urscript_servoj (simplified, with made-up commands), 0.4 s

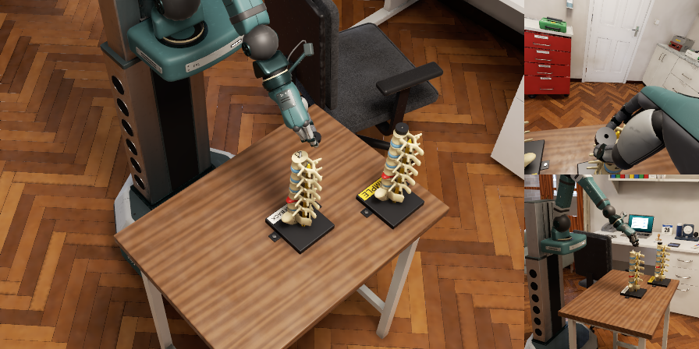R joints 6 8 129 -2 40, 569 -19 1054, 28 36 -89, 81 -59 2, 13, tips 15 28 124, 15 67 125, 7 45 63. Torso joints 649. Base. Camera 1252 -777 2183, -47 42 -78, 66 75 0
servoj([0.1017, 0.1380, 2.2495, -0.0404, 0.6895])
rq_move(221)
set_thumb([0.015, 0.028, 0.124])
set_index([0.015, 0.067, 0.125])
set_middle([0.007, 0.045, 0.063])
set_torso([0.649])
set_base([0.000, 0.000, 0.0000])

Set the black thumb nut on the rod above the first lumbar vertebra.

servoj([0.1792, 0.1445, 2.2222, 0.0073, 0.6808])
rq_move(255)
set_thumb([0.016, 0.043, 0.120])
set_index([0.017, 0.052, 0.121])
set_base([0.000, 0.000, -0.0001])
